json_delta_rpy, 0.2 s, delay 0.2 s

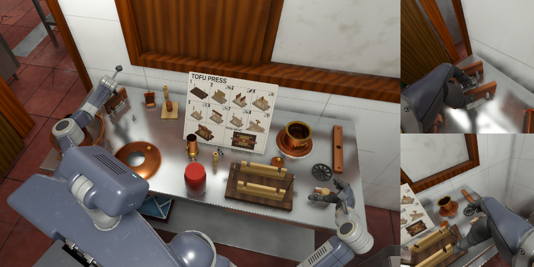R 538 -455 267, 35 68 -64, 89 -45 0, 96, tips 15 -12 123, 21 106 124, 4 106 125, -13 107 122, -28 104 102. L 616 650 108, 38 1 -93, 2 -100 -1, 21, tips 15 -29 125, 24 -65 126, 7 -65 125, -10 -40 66, -21 -39 60. Base. Camera -71 -349 1179, 51 34 -79, 53 -85 -2

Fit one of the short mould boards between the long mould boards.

{"left": {"position": {"x": 0.3, "y": 0.7, "z": -7.4}}}
